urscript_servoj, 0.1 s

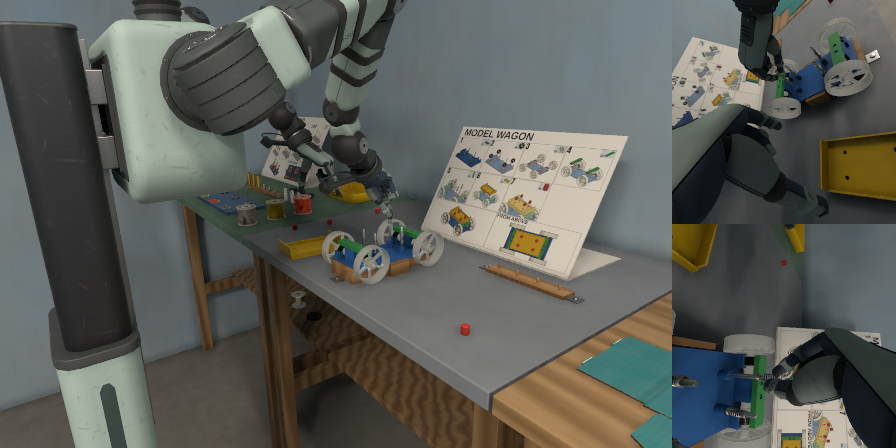R joints 120 -8 42 111 38 34 -29, 488 18 112, 33 -26 -91, 71 70 6, 0, tips 13 32 105, 13 50 105, 6 37 60, -9 34 54. L joints 141 47 12 125 7 -6 -84, 422 201 143, 0 0 -100, -54 84 0, 61, tips 12 11 103, 13 -89 104, 6 -37 63, -8 -34 56. Torso joints 758. Base. Camera -120 -728 374, 51 81 -28, 84 -54 -4
servoj([2.0986, -0.1403, 0.7406, 1.9412, 0.6569, 0.5943, -0.5042]) # right
rq_move(255) # right
set_thumb([0.013, 0.032, 0.105]) # right
set_index([0.013, 0.050, 0.105]) # right
set_middle([0.006, 0.037, 0.060]) # right
set_ring([-0.009, 0.034, 0.054]) # right
servoj([2.4546, 0.8211, 0.2124, 2.1788, 0.1180, -0.1042, -1.4641]) # left
rq_move(63) # left
set_thumb([0.012, 0.011, 0.103]) # left
set_index([0.013, -0.089, 0.104]) # left
set_middle([0.006, -0.037, 0.063]) # left
set_ring([-0.008, -0.034, 0.056]) # left
set_torso([0.758])
set_base([0.000, 0.000, 0.0000])

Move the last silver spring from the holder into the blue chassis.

servoj([2.0850, -0.1445, 0.7313, 1.9366, 0.6517, 0.6068, -0.5060]) # right
set_thumb([0.012, 0.034, 0.104]) # right
set_index([0.013, 0.048, 0.105]) # right
set_middle([0.005, 0.037, 0.061]) # right
rq_move(65) # left
set_thumb([0.012, 0.010, 0.103]) # left
set_index([0.013, -0.088, 0.104]) # left
set_middle([0.006, -0.037, 0.062]) # left
set_base([0.000, 0.000, -0.0001])
